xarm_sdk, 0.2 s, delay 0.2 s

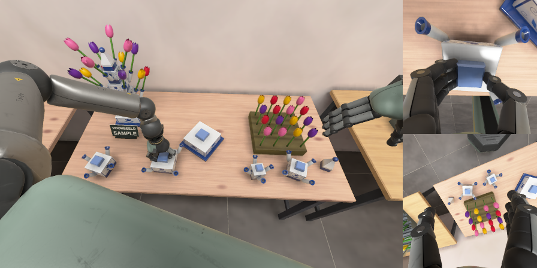R 491 -270 466, 0 0 -100, 0 100 0, 126, tips 0 -75 145, 23 74 147, 0 74 147, -23 74 147. L 425 320 88, 1 0 -100, 22 -97 0, 43, tips 0 31 144, 23 -30 146, 0 -30 146, -23 -30 146. Base. Head 19 55. Camera 123 24 828, 53 19 -83, 33 -95 0
right.set_servo_cartesian([490.9, -269.7, 465.8, -180.0, -0.1, 180.0])
right.set_gripper_position(850)
right.move_thumb(0.0, -75.3, 145.1)
right.move_index(23.0, 73.6, 146.7)
right.move_middle(0.0, 73.6, 146.7)
right.move_ring(-23.0, 73.6, 146.7)
left.set_servo_cartesian([424.7, 319.6, 87.6, -179.9, -0.6, 12.9])
left.set_gripper_position(290)
left.move_thumb(0.0, 31.1, 144.1)
left.move_index(23.0, -29.5, 146.1)
left.move_middle(0.0, -29.5, 146.1)
left.move_ring(-23.0, -29.6, 146.1)
base.move(0.0, 0.0, 0.0)
head.move(19.1, 55.4)

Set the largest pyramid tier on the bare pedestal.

right.set_servo_cartesian([490.7, -269.9, 465.9, -180.0, 0.0, 180.0])
left.set_servo_cartesian([426.5, 319.0, 106.8, -179.9, -0.6, 12.9])
left.set_gripper_position(188)
left.move_thumb(0.0, 5.1, 136.1)
left.move_index(23.0, -14.5, 143.1)
left.move_middle(0.0, -14.5, 143.1)
left.move_ring(-23.0, -14.6, 143.1)
